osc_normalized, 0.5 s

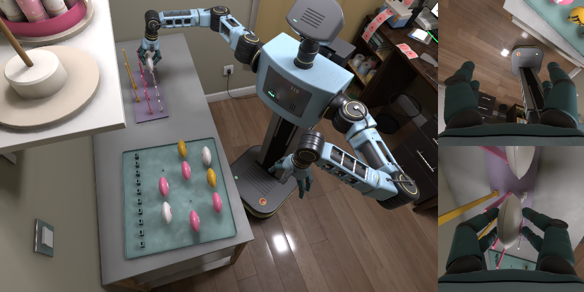R 272 -699 200, 23 -12 -97, -85 46 -26, 32, tips 19 -24 131, 19 24 131, -19 25 131, -19 -25 131. L 345 222 320, 0 0 -100, 0 -100 0, 112, tips 19 66 131, 19 -66 131, -19 -66 131, -19 66 131. Base. Camera 802 298 1157, -38 -35 -86, -71 70 3

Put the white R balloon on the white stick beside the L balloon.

[-0.047, -0.024, -0.048, 0.000, 0.000, 0.000, 0.69, 0.000, 0.000, 0.000, 0.000, 0.000, 0.000, 0.000, 0.000, 0.000, 0.000, 0.000, 0.000, 0.000, 0.000, 0.000, 0.000, 0.000, 0.000, -1.00, 0.000, 0.000, 0.000, 0.000, 0.000, 0.000, 0.000, 0.000, 0.000, 0.000, 0.000, 0.000, 0.000, 0.000, 0.000]
